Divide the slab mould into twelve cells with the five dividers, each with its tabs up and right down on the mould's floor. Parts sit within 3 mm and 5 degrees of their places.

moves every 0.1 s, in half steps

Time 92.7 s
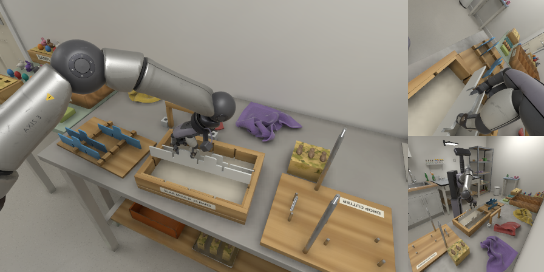C542 R485630375499600499407499538020t512516604i513560605m505538553r491536547e447551351

R497506499
R497512499
R497514499500502500500
R500514500
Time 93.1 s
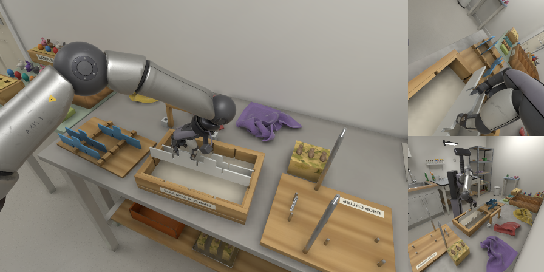C542 R485632375498600499408498538020t512516604i513560605m505538553r491536547e447552351

R502512499
R501512497
R499510498499500498500
R497512499498500497500
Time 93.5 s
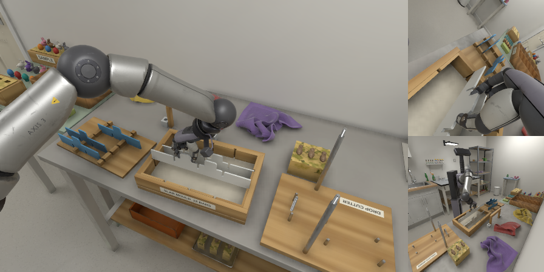C542 R485634375498600499408499539020t512516604i513560605m505538553r491536547e448553351

R496510500499500494500
R496508500
hold
hold
